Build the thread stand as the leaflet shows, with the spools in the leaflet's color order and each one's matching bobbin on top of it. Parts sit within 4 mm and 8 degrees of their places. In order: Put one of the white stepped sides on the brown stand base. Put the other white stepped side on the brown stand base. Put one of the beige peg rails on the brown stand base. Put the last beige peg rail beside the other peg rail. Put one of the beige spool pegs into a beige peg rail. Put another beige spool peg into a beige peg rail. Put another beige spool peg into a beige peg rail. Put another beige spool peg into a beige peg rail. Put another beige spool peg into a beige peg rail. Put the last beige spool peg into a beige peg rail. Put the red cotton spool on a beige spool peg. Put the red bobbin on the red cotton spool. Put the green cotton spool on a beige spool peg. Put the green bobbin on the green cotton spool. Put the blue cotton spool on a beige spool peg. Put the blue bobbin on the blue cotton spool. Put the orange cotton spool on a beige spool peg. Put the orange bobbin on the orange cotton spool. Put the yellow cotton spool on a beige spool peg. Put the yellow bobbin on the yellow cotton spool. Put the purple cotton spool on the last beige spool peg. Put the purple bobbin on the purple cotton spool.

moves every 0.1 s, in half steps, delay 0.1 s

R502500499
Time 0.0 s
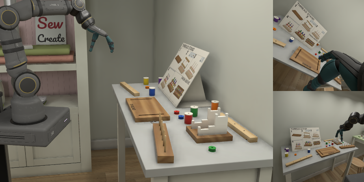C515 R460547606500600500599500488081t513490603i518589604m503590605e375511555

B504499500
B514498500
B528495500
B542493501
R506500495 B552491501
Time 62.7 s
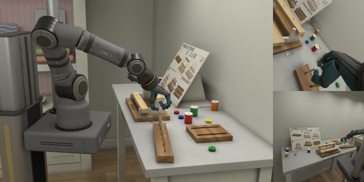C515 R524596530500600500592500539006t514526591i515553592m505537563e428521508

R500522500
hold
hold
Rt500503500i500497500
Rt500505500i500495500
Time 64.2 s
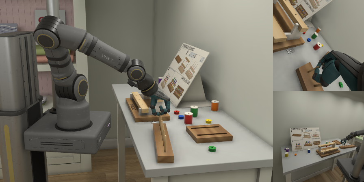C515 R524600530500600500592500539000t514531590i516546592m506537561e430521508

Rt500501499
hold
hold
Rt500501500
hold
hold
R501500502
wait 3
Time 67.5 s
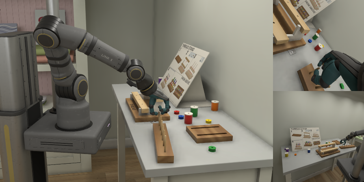C515 R523601532500600500592500539006t514526590i515553591m506537562e430520509

Ri500495500
Rt500502500i500495500
Rt500502500i500495500
Rt500498500i500499500
Rt500499499i500499499m500500499
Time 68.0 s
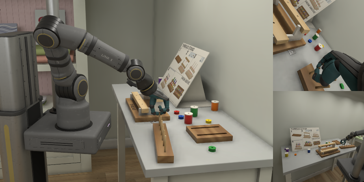C515 R523600532500600500592500539000t514531590i515546592m506537562e430520509

Ri500500499m500500498
Rt500502500i500498499
Rm500500498
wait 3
Rt500501500i500499500
Rt500499500i500501500
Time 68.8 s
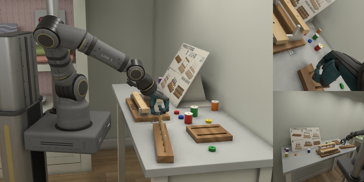C515 R523601532500600500592500539000t514530591i516545592m506537559e430520509

Rt500498500i500502500
Rt500497500i500502500
Rt500497500i500503500
Rt500497500i499506500m500500502
hold
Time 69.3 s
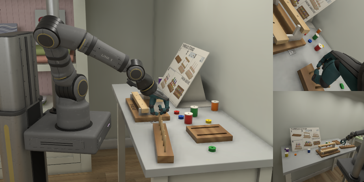C515 R523601532500600500592500539002t514527591i516548592m506537559e430520509

Rm500500502
hold
hold
Rm500500501
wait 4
R502500499
R503500497t500503500i500497500
Rt501505500i501495500
R503500497i501495500
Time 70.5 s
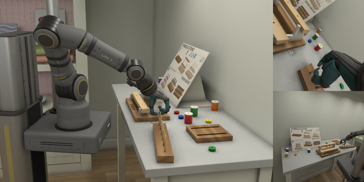C515 R523601532500600500592500539006t514526591i515552592m506537562e430520509

Rt500503500i501495500
Rt500502500i501495500
Rt500503500i501495500
Rt500499499i500499499
Rt500500499i500499499m500500499
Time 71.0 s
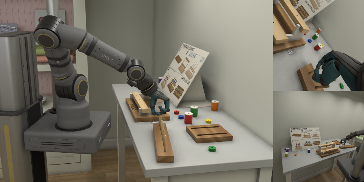C515 R523601532500600500592500539000t515531591i516545593m506537562e430520508

Rm500500498
Rt500503499i500498499
Rm500500498
hold
Rt500502499i500498499
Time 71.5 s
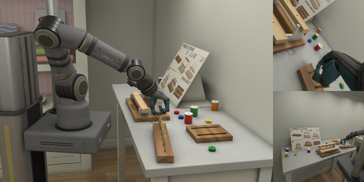C515 R523601532500600500592500539000t515531590i516545592m506537560e430520509

hold
hold
Rt500501500i500499500
Rt500500501i501500500
Rt500499500i500501500
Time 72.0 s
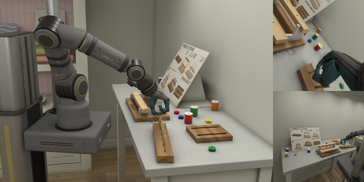C515 R523601532500600500592500539000t514531591i516545592m506537560e430520509

Rt500498500i500502500
Rt500497499i499503499
Rt500497500i499503500
Rt500497500i499506500m500500501
Rm500500502
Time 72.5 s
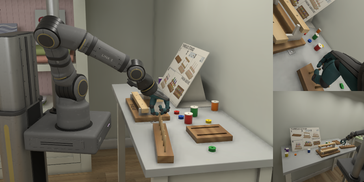C515 R523601532500600500592500539002t514528590i515548592m506537560e430520509

Rt500499500
Ri500501500
hold
Rm499500501
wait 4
R503498495
R506498489t500502500i500497500
Rt500505500i500495500
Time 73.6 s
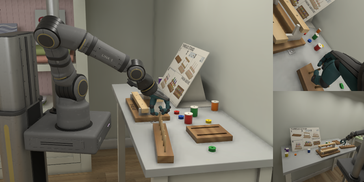C515 R523601531500600500592500539006t514526591i515553592m505537562e430520508

R505500493i500495500
Ri501494500
Rt501502500i501494500
Rt500502500i501494499
Rt500503500
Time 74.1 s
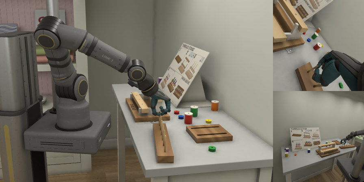C515 R524600530500600500592500539000t515531591i516545592m505536562e431521508

Rt500504500
Rt500504500
Rt500500499
Rt500501499i500498499m500500499
Rm500500498
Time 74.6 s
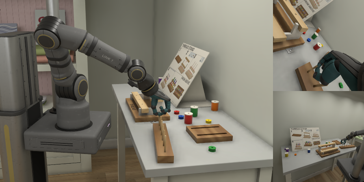C515 R524600530500600500592500539000t514534591i516543592m505536562e431521508

Rt501501499
Rm500500498
hold
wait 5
Rt500500499i500501500
Rt500496500i499506500m500500502
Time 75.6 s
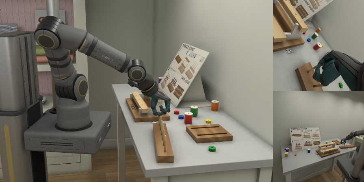C515 R524600530500600500592500539000t514533590i516542592m505536559e431521508

Rt500494500i499510500
hold
Rt500496500m500500502
Rm500500501
hold
hold
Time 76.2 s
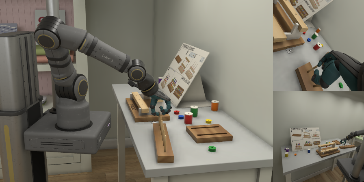C515 R524600530500600500592500539006t514526590i515552592m505536562e431521508

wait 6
Rt500503500i500497500
Rt500505500i500495500
hold
Ri500495500
Rt500502500i500495500
Rt500502500i500495499
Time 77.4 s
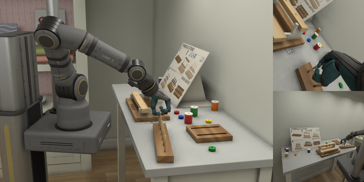C515 R524600530500600500592500539000t514531590i515547592m505536562e431521508

Rt500503500i500496499
Rt500504500
Rt500504500i500498500
Rt501500500i500499500
Rt501501499i501498499m500500499
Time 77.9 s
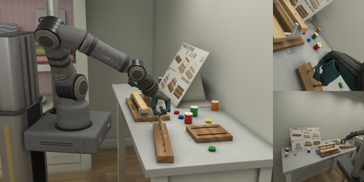C515 R524600530500600500592500539000t514534591i516544592m505536562e431521508

Ri501497498m500500498
hold
Ri500498499m500500498
hold
Rt500501499i500499499
Rt500498500i499503500m500500501
Rt500494500i499508500m500500502
Rt500493500i499509500
